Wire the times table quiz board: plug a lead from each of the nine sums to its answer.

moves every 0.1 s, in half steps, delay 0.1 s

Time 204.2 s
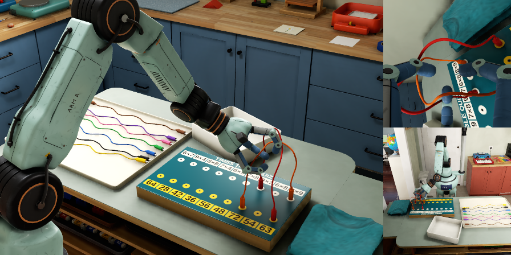C530 R547681523581557484444582511040t500472632i524514633m476514633e457577495

hold
Ri502501502
Rt500497502
Rt500499500
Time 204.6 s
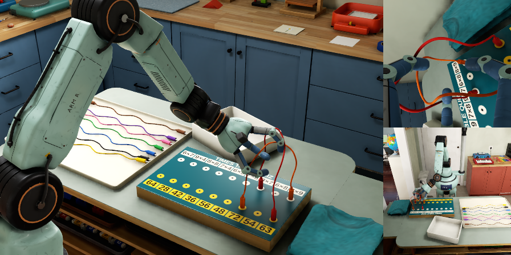C530 R547681523581557484444582511061t500461641i534520641m466519641e457577495

Rt500501500
hold
Rt500500501
R498498501t500499500
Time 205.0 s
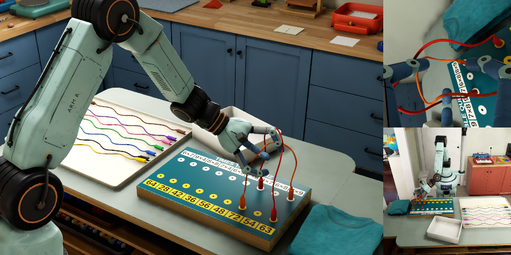C530 R547681523581557484444582511061t500462641i534520641m466519641e457577495

R496498502
R496498500
R496498500
R494498501
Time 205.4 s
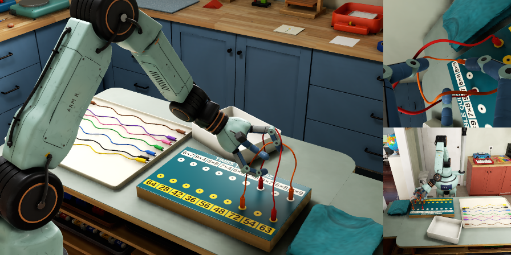C530 R547681523581557484444582511062t500461641i534520641m466519641e456576494

R492498502
R490496503
R488496502
R485494501
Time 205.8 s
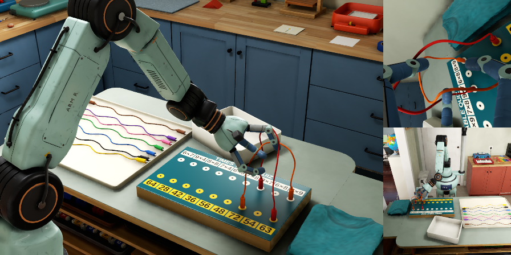C530 R545680524581557484444582511062t500461641i534520641m466519641e455576494

R483494502
R481492503
R478490505
R472490506
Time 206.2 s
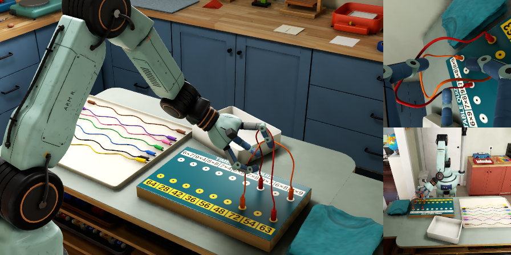C530 R541678524581557484444582511062t500461641i534520641m466519641e453574494

R465488507
R461484507
R456482508
R455482509
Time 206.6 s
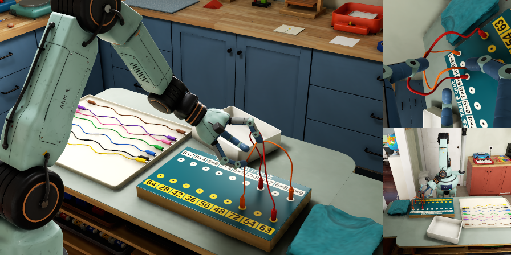C530 R533675526581557485444582511062t500461641i534520641m466519641e449571493

R456484508
R459486508
R469488505
R480492504
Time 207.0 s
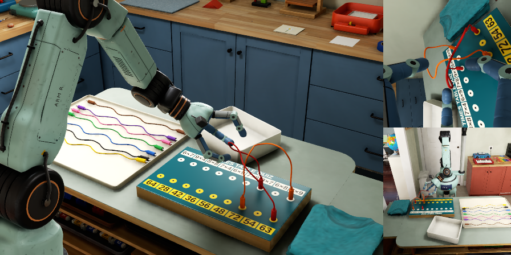C530 R523672528581557485444582511062t500461641i534520641m466519641e443568491

R489496501
hold
hold
hold
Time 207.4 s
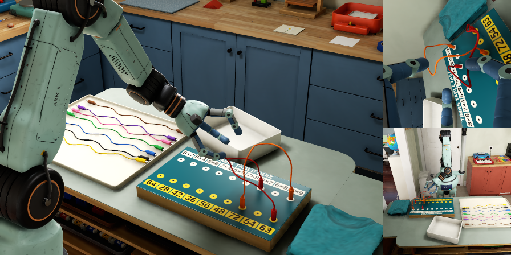C530 R521671528581557484444582511062t500461641i534520641m466519641e441567490

hold
hold
hold
hold
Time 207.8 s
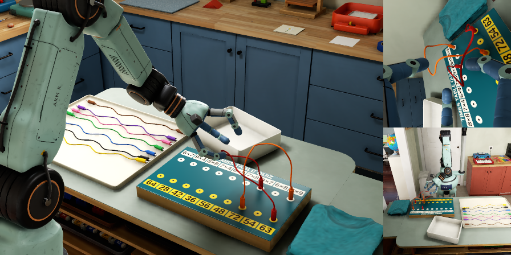C530 R521671528581557484444582511062t500461641i534520641m466519641e441567490

hold
hold
hold
hold
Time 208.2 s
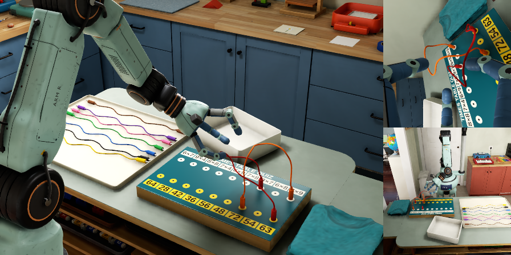C530 R521671528581557484444582511062t500461641i534520641m466519641e441567490

hold
R500486500t500503498i495497493m505497493
R498470501t500511493i490494492m510494492
R498448501t500512492i490494493m510495493
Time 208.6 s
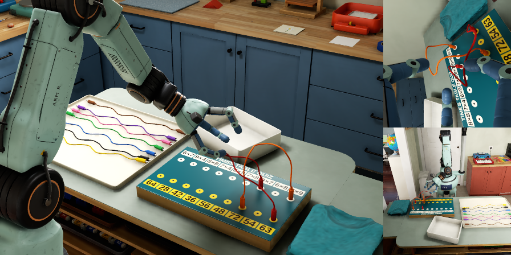C530 R521669528581557484444582511055t500463640i530518637m470517637e441567489

R498430501501500502500i491495497m509495497
R490418507
R476420515502500504500t500502500i495497500m505497500
R456442528502504508500t500503500i496498500m504498500
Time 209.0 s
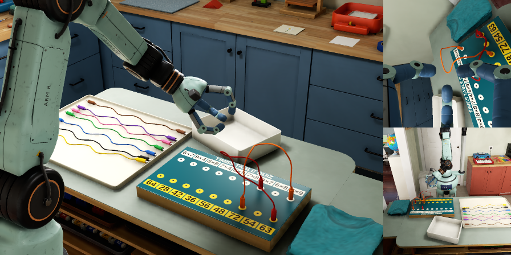C530 R519653529580558485443582511033t500473633i520512633m480512633e435562481

R436470541504506512500t500505500
R419494555506508515500t500504498i498499498m502499498
R406510562508510519500t500508496i491495494m509495494
R401516565506510520500t500501499i498498499m502498499
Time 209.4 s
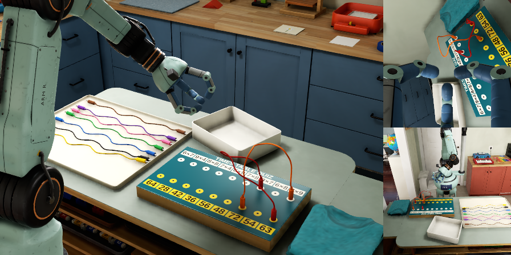C530 R504648539573566483436575517024t500478632i517510632m483510632e431560478

R402512562506510520500t500504499i493496497m507496497
R404508563506510519500t500499502i505502503m495503503
R403502564506512519500t500499502
R404500563506512519500m495503503
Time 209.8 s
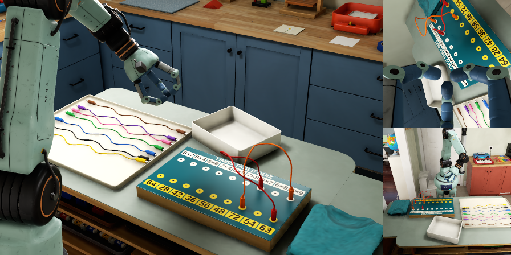C530 R481650553562576482428565525017t500481631i514508630m486508630e429562485

R406500562506512519500
R414502555505510518500i501501501
R430502547504508516500
R448502535502508512500
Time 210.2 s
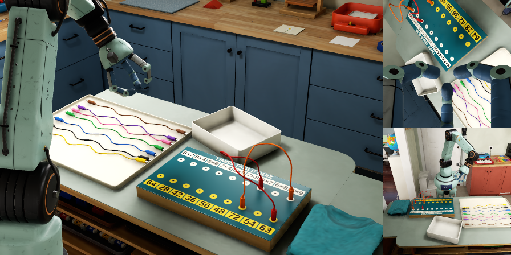C530 R461650565550584480423554533024t500480633i517510632m483510632e426566494

R468500522502506508500
R485500510
hold
hold
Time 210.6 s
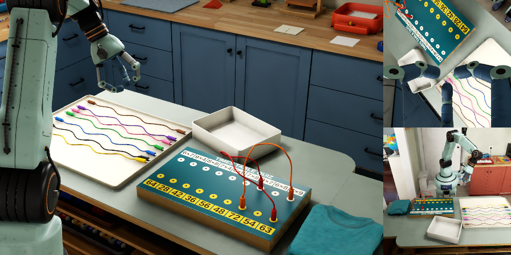C530 R455650569545587480421550537024t500480633i518510633m483510632e425568498

hold
B504502500
B515506499
B527511498
B533513498
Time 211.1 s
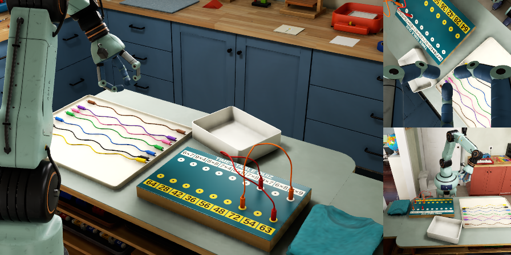C530 R456649572545587480421549537024t500480633i518510633m483510632e427568504

B526510498
hold
hold
hold
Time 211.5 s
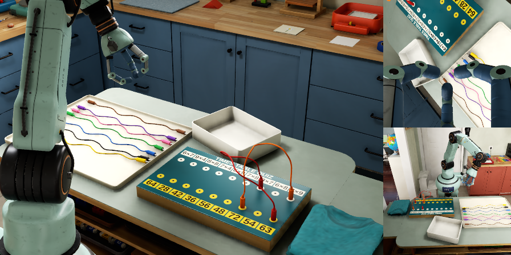C530 R460651584545587479421550537024t500480633i518510633m483510632e429568512

hold
hold
hold
hold
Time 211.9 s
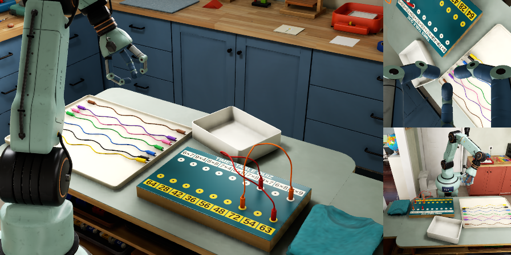C530 R459650582545587479421550537024t500480633i518510633m483510632e429568511

R499512498
R500528500
R500550500
R500570500
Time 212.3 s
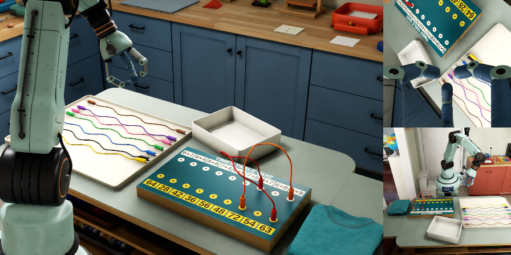C530 R459653582545587479421550537024t500480633i518510633m483510632e429568512

R500588500
R500596500
R500602500500500500500
R500602500
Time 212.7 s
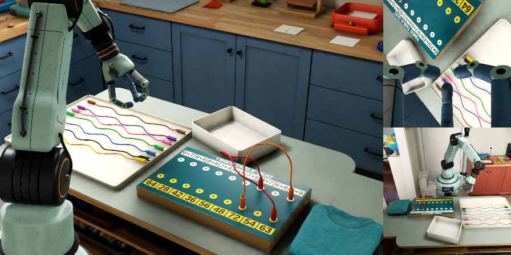C530 R459671582545587479422550537024t500480633i518510633m483510632e429573518

R500602500
R499600498
R499598498500500500500
R500592500
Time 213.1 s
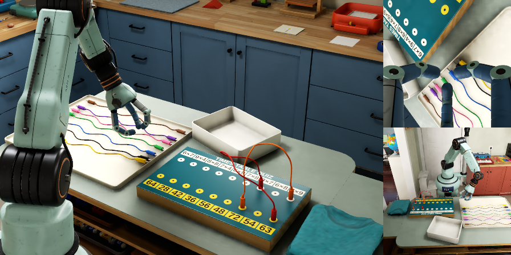C530 R459694582545587479422550537024t500480633i518510633m483510632e430581529

R500576500
R500560500
R500540500
R498524501
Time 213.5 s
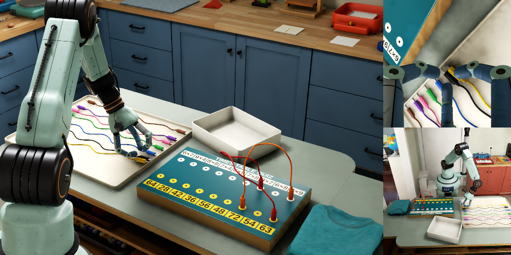C530 R459712581545586478422550537024t500480633i518510633m483510632e431591537

hold
R500502500
hold
hold
